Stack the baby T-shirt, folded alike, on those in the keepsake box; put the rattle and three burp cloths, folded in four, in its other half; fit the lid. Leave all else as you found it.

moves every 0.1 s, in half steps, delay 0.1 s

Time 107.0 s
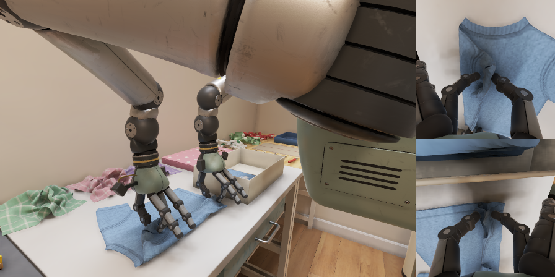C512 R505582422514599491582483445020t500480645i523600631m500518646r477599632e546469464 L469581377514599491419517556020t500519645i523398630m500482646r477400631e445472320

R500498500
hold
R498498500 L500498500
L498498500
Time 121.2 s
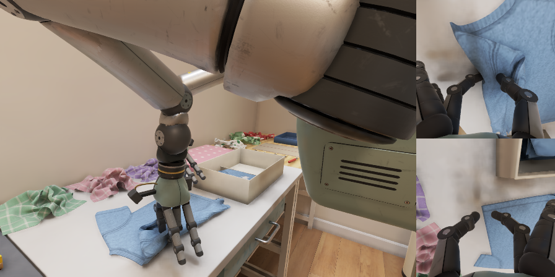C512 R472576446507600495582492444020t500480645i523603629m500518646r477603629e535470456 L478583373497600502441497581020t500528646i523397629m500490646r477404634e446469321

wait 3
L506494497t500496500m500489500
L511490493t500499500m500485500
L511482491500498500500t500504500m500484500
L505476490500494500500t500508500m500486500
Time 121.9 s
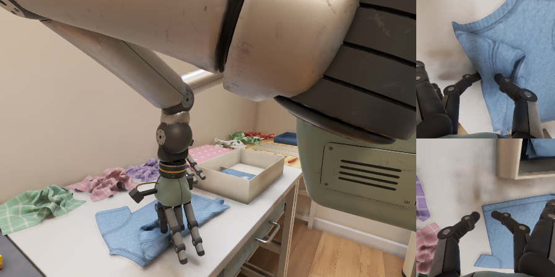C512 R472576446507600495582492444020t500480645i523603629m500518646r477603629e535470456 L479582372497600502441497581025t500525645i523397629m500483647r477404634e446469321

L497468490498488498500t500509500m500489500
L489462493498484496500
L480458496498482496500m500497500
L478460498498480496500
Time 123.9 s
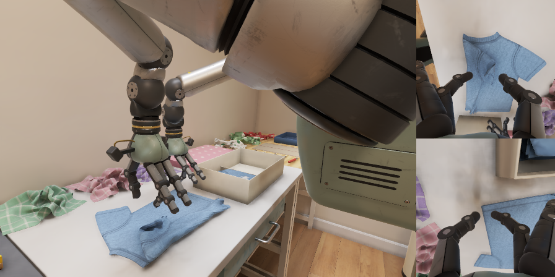C512 R473576445507600495582492444018t500481645i523603629m500517646r477603629e535470456 L466560372500600500417500556047t500533645i523397629m500469647r477400632e448457307

R530478481504500504500t500500501m500501501 L509506513t500497499m500504499
R537478475504498504500 L511508515t500492498i500504503m500511497r500501501
R541480472502498504500 L511510515t500498500i500501500m500502500r500499499
R541486472502500502500m500501500 L511510515t500497501i500499499m500501501
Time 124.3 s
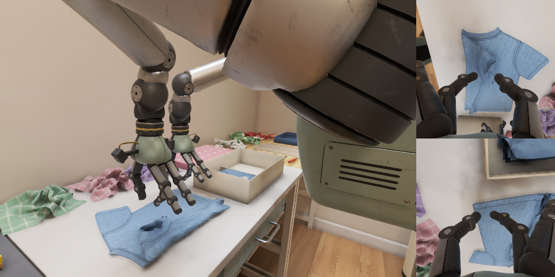C512 R479572441504600497583495444017t500482645i523603629m500516647r477602630e541466459 L467562375500600500417500556029t500525644i523398630m500479646r477398630e448458311

R543494470502500502500 L511512515t500498500i500498499m500503500r500500499
R545498470502500502500 L509512515t500491498i500502502m500514496r500503502
R545498470 L507512515t500500501i500499500m500499500r500499499
R545498468500500502500 L507514513t500501501i500499499r500498498
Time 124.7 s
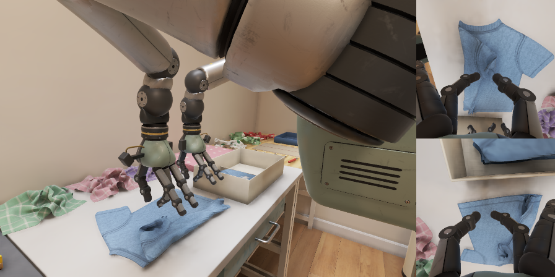C512 R488570435502600499583498444018t500481645i523603629m500517647r477602630e547465463 L469565379500600500417500556018t500521644i523398630m500485645r477401633e448460315

R547498468e517494508 L505514511r500495495
R547500470502500500500 L505514511r500496496
R547500468502500502500 L505516509
R545502468 L505518509r500493494
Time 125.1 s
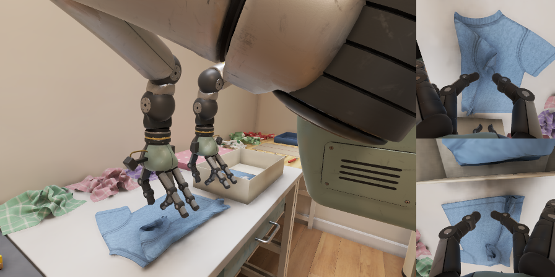C512 R497570429501600500583499444018t500481645i523603629m500517647r477602630e551463465 L470568382500600500417500556023t500521645i523397629m500481646r477402633e448462319

R543504472 L505518509
R539508474 L503516506r500496496
R534510477 L502514504r500499499
R526510482 L502510502
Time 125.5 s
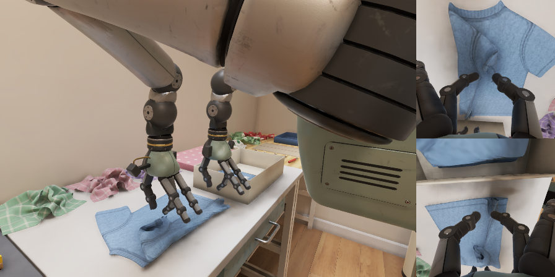C512 R507571422500600500583501444018t500481645i523603629m500517647r477602630e554464467 L471572384500600500417500556024t500521645i523397629m500480646r477397629e448465322

R517506488 L502506502r500497497
Lr500497498
R502500498
Lr500499499
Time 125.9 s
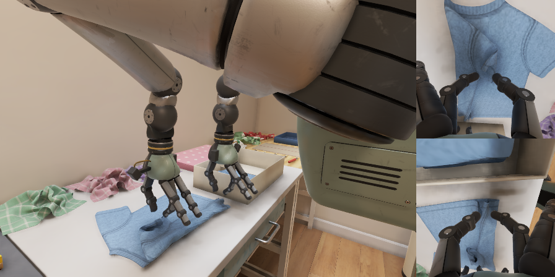C512 R510573420500600500583500444018t500482645i523603629m500517647r477602630e554465467 L471574384500600500417500556024t500521645i523397629m500480646r477398630e448466324

hold
hold
R500502498 L500502498
R502506498 L500506496
R502510498 L500510496
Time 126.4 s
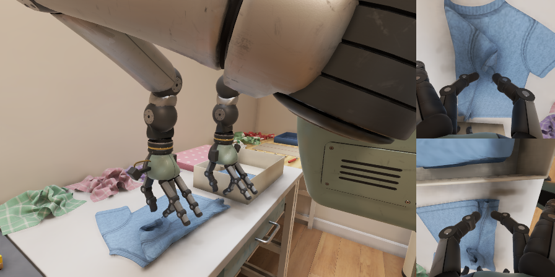C512 R510574420500600500583500444018t500482645i523603629m500517647r477602630e553466467 L471574384500600500417500556024t500521645i523397629m500480646r477397629e448467324

R502516500 L500514496
R502520500e490508497 L500518498
R502522498 L500520498
R502520498 L500518496
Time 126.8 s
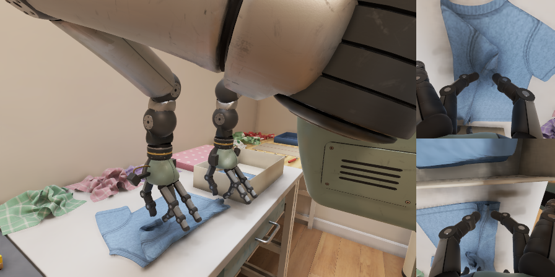C512 R510577420500600500583500444018t500482645i523603629m500517647r477602630e552468467 L470578384500600500417500556024t500521645i523397629m500480646r477397629e448469324

R502518498 L500516496
R502512500 L500510496
R502508500 L500506498
R502504498 L500502498
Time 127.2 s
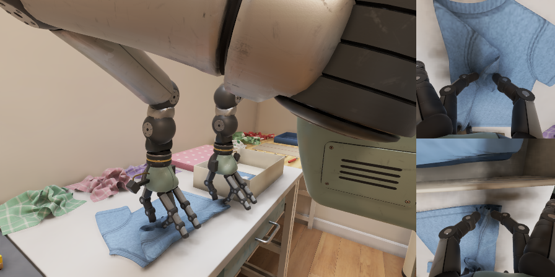C512 R511581420500600500583500444018t500482645i523603629m500517647r477602630e551470467 L470581383500600500417500556024t500521645i523397629m500480646r477397629e447471324

R502500498
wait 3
Rt500503499m500498500 Lt500498500m500500501
Rt500506499m500495500 L502500498t500495500m500504501
hold
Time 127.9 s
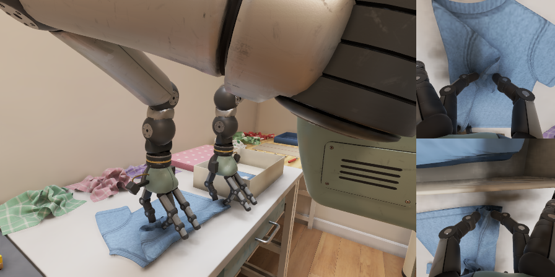C512 R511582420500600500583500444017t500482645i523603629m500517647r477602630e551471467 L470582383500600500417500556024t500521645i523397629m500480646r477397629e447471324

Rt500505500m500495500 Lt500495500m500506500
Rt500504500m500495500 Lt500495500m500506500
Rt500504500m500495500 Lt500495500m500506500
Rt500505500m500495500 Lt500495500m500506500
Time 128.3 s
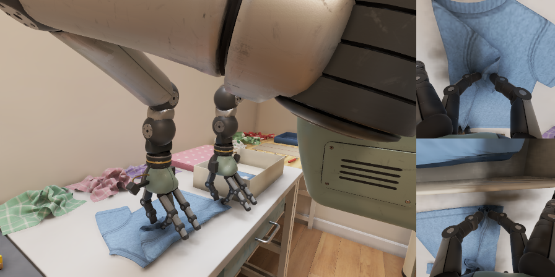C512 R511582420500600500583500444006t500488645i523603629m500511647r477602630e551471467 L470582383500600500417500556012t500516645i523397629m500486647r477397629e447471324

Rt500505500m500495500 Lt500495500m500506500
Rt500505500m500494500 Lt500495500m500506500
Rt500506500m500493499 Lt500495500m500506499
Rt500503499m500495498 Lt500494500m500507499
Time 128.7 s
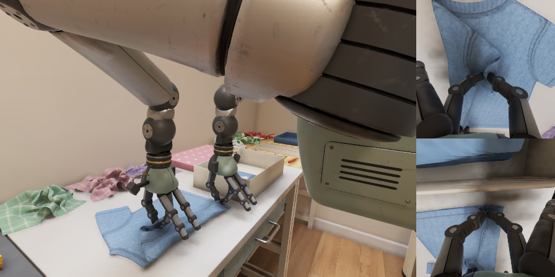C512 R511582420500600500583500444000t500490646i523603629m500508648r477602630e551471467 L470582383500600500417500556001t500511645i523397629m500492648r477397629e447471325

Rt500509496i500499501m500486494r500499501 Lm500508499
Rt500515493i500495504m500477489r500496503 Lt500495498m500508497
Rt500519491i500492506m500472485r500493506 Lt500488494i500504504m500518491r500504503
Ri500494505r500494505 Lt500482491i500506505m500526485r500506505
Ri500494505r500494505 Lt500481490i500506505m500528484r500506505
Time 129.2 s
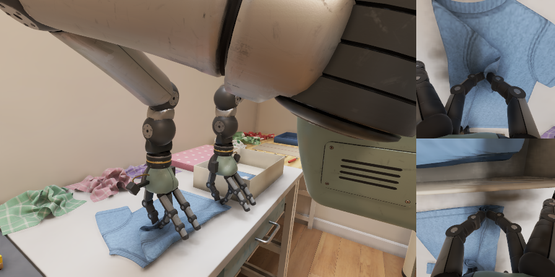C512 R511582420500600500583500444000t500491646i523598633m500508648r477599633e551470467 L470582383500600500417500556000t500510646i523398630m500493649r477398630e447471325

Ri500493505r500493505 Li500506505r500506505
Lt500481491i500506505r500506505
Ri500495503r500496503 Li500507505r500507505
Ri500494503r500496502 Lr500507504
